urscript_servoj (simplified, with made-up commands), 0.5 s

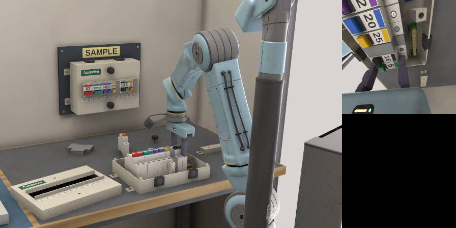R joints -10 16 -37 115 -5 62 57, 443 -142 77, 0 0 -100, 96 -28 0, 44. Torso joints 393. Base. Camera -511 980 621, 63 -72 -28, -75 -66 4
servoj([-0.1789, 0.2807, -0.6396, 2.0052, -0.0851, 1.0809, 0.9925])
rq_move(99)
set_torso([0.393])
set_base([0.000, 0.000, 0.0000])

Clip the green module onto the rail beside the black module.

servoj([-0.1768, 0.2778, -0.6381, 1.9977, -0.0815, 1.0829, 0.9900])
rq_move(46)
set_base([0.000, 0.000, 0.0002])
